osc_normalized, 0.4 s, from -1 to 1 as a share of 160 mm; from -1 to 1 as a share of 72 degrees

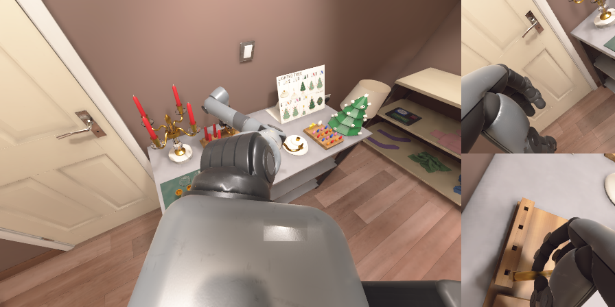R 166 -777 93, 38 1 -92, -88 -31 -37, 0, tips 14 34 107, 24 51 109, 6 45 63, -14 43 56. L 509 101 410, 2 -1 -100, -48 88 -1, 39, tips 17 -19 124, 26 -75 125, 6 -75 125, -13 -40 67. Base. Head -84 50. Camera 59 -77 689, 7 -64 -77, -99 -10 0

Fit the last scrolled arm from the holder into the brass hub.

[-0.177, 0.107, 0.127, 0.004, 0.005, 0.218, 1.00, 0.000, 0.000, 0.000, 0.000, 0.000, 0.000, 0.000, 0.000, 0.000, 0.000, 0.000, 0.000, 0.000, 0.000, 0.000, 0.000, 0.000, 0.000, 0.18, 0.000, 0.000, 0.000, 0.000, 0.000, 0.000, 0.000, 0.000, 0.000, 0.000, 0.000, 0.000, 0.000, 0.000, 0.000, 0.000, 0.000]
